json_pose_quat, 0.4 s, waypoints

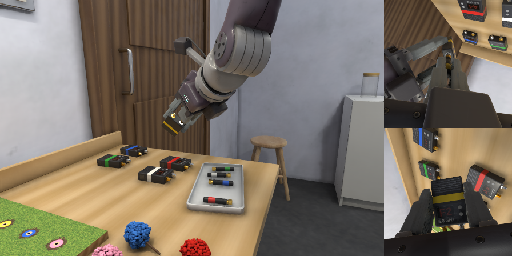R 636 -57 110, 60 27 -76, -73 -22 -65, 44. L 579 -2 138, 64 -56 -53, 52 82 -23, 9. Camera 350 485 228, 40 -89 -22, -91 -41 -1
{"right": {"position": [0.636, -0.057, 0.110], "rotation": [0.303, -0.760, 0.548, -0.173], "gripper": 0.044}, "left": {"position": [0.579, -0.002, 0.138], "rotation": [0.427, 0.192, 0.853, -0.230], "gripper": 0.009}}

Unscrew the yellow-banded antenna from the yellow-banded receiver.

{"right": {"rotation": [0.306, -0.761, 0.545, -0.174], "gripper": 0.034}, "left": {"position": [0.579, -0.003, 0.138], "rotation": [0.281, -0.203, 0.851, -0.394], "gripper": 0.000}}
